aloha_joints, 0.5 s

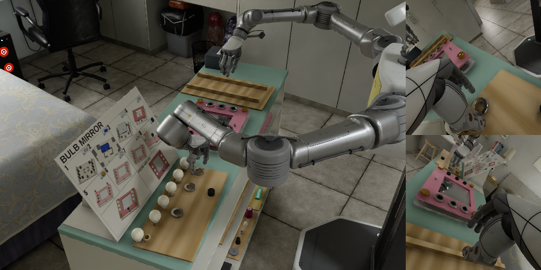R joints 71 68 -62 91 122 -55 -44, 696 -250 947, 6 16 -98, 30 94 17, 36, tips 14 25 134, 26 77 136, 6 76 135, -11 44 71. L joints 71 65 -71 87 128 -73 -77, 629 287 857, -1 -2 -100, 26 97 -2, 32, tips 13 -16 134, 16 -83 136, 7 -47 80, -11 -43 71. Torso joints 630. Base. Camera 242 1255 1740, 29 -76 -59, -93 -36 -1
[1.242, 1.140, -1.233, 1.513, 2.236, -1.266, -1.342, 0.31, 0.013, -0.016, 0.134, 0.016, -0.083, 0.136, 0.007, -0.047, 0.080, -0.011, -0.043, 0.071, 1.242, 1.186, -1.078, 1.582, 2.129, -0.964, -0.768, 0.35, 0.014, 0.025, 0.134, 0.026, 0.077, 0.136, 0.006, 0.076, 0.135, -0.011, 0.044, 0.071, 0.630, 0.000, 0.000, 0.000]

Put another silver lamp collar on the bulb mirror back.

[1.219, 1.128, -1.234, 1.506, 2.222, -1.252, -1.356, 0.21, 0.014, -0.022, 0.134, 0.017, -0.072, 0.136, 0.006, -0.047, 0.079, -0.011, -0.043, 0.071, 1.242, 1.185, -1.079, 1.580, 2.129, -0.965, -0.768, 0.35, 0.014, 0.024, 0.134, 0.026, 0.077, 0.136, 0.006, 0.077, 0.136, -0.011, 0.044, 0.071, 0.630, 0.000, 0.000, 0.000]
